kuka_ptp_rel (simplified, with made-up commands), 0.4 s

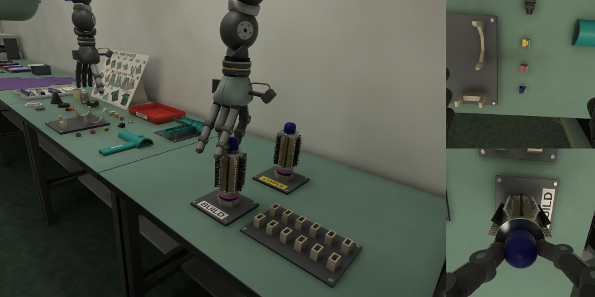R joints 94 56 -117 120 -68 -9 -38, 415 -281 171, -1 0 -100, -99 -16 1, 26, tips 0 -23 145, 23 86 142, 0 21 147, -23 87 141. L joints -46 120 9 115 -45 3 -139, 401 437 182, 0 0 -100, 0 -100 0, 126, tips 0 76 145, 23 -74 147, 0 -74 147, -23 -74 147. Torso joints 825. Base. Camera -47 -697 404, 67 64 -38, 70 -71 4

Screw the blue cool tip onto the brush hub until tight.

R: PTP_REL {A1 -1.60, A2 0.42, A3 2.70, A4 0.13, A5 -1.85, A6 -0.44, A7 49.07}
R: GRIP(10.8)
L: PTP_REL {A1 0.68, A2 -0.07, A3 -0.18, A4 0.21, A5 -0.38, A6 0.22, A7 0.01}
SET_torso({t1 -3.0})
